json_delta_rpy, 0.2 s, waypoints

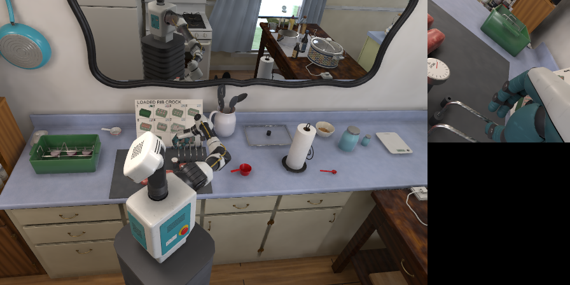R 455 -513 86, 20 24 -95, 61 73 31, 13, tips 15 33 125, 23 61 126, 6 61 125, -10 40 66, -21 39 60. Base. Camera -535 368 1312, 47 -58 -66, -73 -68 7

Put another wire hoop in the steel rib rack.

{"arm": {"position": {"x": -0.7, "y": -0.3, "z": -8.0}, "rotation": {"roll": -0.4, "pitch": 0.1, "yaw": -0.1}, "grip": 0.13, "thumb": {"thumb_x": 0.1, "thumb_y": 0.4, "thumb_z": -0.4}, "index": {"index_x": 0.3, "index_y": -0.2, "index_z": -0.1}, "middle": {"middle_x": 0.0, "middle_y": -0.4, "middle_z": 0.3}, "ring": {"ring_x": -0.1, "ring_y": 0.4, "ring_z": -0.2}, "little": {"little_x": 0.7, "little_y": 0.0, "little_z": -0.2}}}
